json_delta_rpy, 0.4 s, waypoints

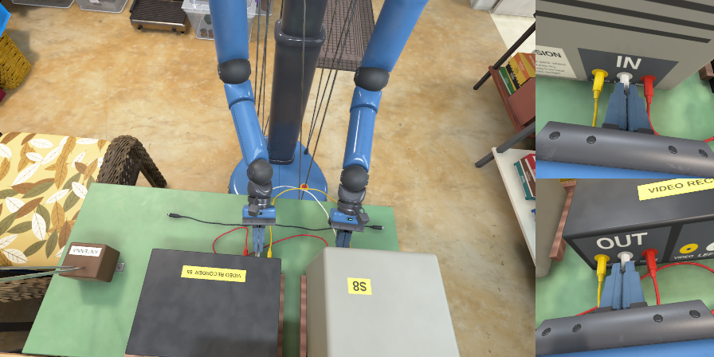R 573 -105 52, 82 3 -57, 4 -100 0, 5. L 573 143 52, 79 -7 -61, -8 -100 0, 6. Base. Camera 771 -111 872, -46 3 -89, -3 100 5

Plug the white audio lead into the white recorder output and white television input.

{"right": {"position": {"x": 6.7, "y": 0.9, "z": 6.2}, "rotation": {"roll": 0.1, "pitch": -0.8, "yaw": 0.0}, "grip": 0.00}, "left": {"position": {"x": 7.8, "y": -0.5, "z": 7.6}, "rotation": {"roll": -0.1, "pitch": -1.0, "yaw": 0.1}, "grip": 0.00}, "base": {"forward": -0.3, "left": 0.0, "turn_left": 0.0}}
